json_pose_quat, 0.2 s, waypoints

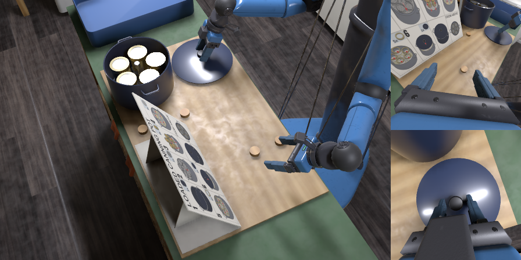R 404 -307 57, 41 -12 -91, -27 -96 0, 50. L 461 253 160, 40 -72 -57, -87 -49 1, 86. Base. Camera 941 781 1288, -23 -53 -82, -87 48 -6
{"right": {"position": [0.404, -0.307, 0.057], "rotation": [0.031, 0.967, -0.131, 0.214], "gripper": 0.050}, "left": {"position": [0.461, 0.253, 0.160], "rotation": [0.238, 0.765, -0.446, 0.399], "gripper": 0.086}, "base": [0.000, 0.000, 0.000]}

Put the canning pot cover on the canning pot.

{"right": {"position": [0.404, -0.306, 0.057], "rotation": [0.033, 0.967, -0.132, 0.214], "gripper": 0.010}, "left": {"position": [0.460, 0.254, 0.160], "rotation": [0.236, 0.763, -0.447, 0.402]}, "base": [0.000, -0.001, 0.000]}
